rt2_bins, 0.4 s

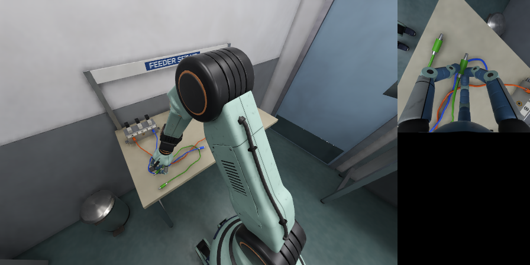R 437 128 65, 13 35 -93, 99 4 16, 7, tips 0 -16 145, 4 7 144, -8 7 144. Base. Camera 38 163 682, 57 -41 -71, -58 -81 0

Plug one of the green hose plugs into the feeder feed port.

0 155 91 139 116 116 72 239 128 128 128 127 128 128 128 129 128 128 128 128
